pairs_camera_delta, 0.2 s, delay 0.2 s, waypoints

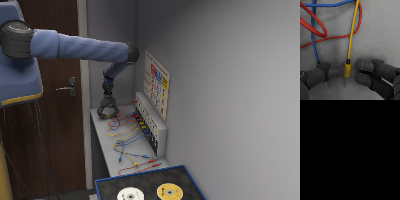R -306 128 2233, -6 86 50, -96 9 -27, 20, tips 0 -22 158, 15 21 160, -15 21 160. Base. Camera 1144, 6 -89 -45

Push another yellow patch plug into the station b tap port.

position x=-9 y=+7 z=-1 rotation rx=+0.0 ry=-6.0 rz=-2.8 grip=+1 thumb thumb_x=+0 thumb_y=+0 thumb_z=+0 index index_x=+0 index_y=+1 index_z=+1 middle middle_x=+0 middle_y=+0 middle_z=+0 | base forward=+0 left=+0 turn_left=+0.0
